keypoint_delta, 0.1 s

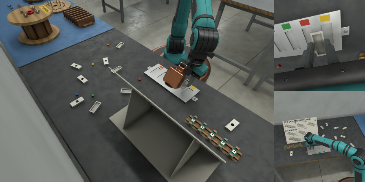R 219 569 574, -9 100 5, 67 9 -74, 25. Base. Camera 636, -1 74 67, 100 1 0

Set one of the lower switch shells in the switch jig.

R511523485504501494494500504 B500500500
